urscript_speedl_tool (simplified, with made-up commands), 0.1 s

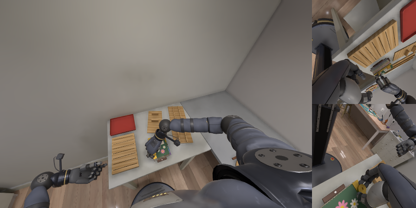R -11 698 216, 1 100 0, -72 0 -69, 17, tips 16 30 124, 24 61 126, 6 62 126, -10 43 56, -22 41 51. L -284 619 137, 93 -17 31, -16 -98 -6, 19, tips 15 -23 124, 15 -71 125, 7 -43 74, -10 -40 66, -21 -39 59. Base. Camera 771, 0 74 68, 100 0 0

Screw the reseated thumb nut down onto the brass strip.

right: speedl(in_tool([0.000, 0.000, 0.000, 0.02, -0.02, 1.34]), a=5)
right: rq_move(250)
right: set_thumb([0.000, 0.000, 0.000])
right: set_index([0.000, 0.000, 0.000])
right: set_middle([0.000, 0.000, 0.000])
right: set_ring([0.000, 0.000, 0.000])
right: set_little([0.000, 0.000, 0.000])
left: speedl(in_tool([0.000, 0.000, 0.000, 0.00, 0.00, 0.00]), a=5)
left: rq_move(205)
left: set_thumb([0.000, 0.000, 0.000])
left: set_index([0.000, 0.000, 0.000])
left: set_middle([0.000, 0.000, 0.000])
left: set_ring([0.000, 0.000, 0.000])
left: set_little([0.000, 0.000, 0.000])
set_base([0.000, 0.000, 0.00])
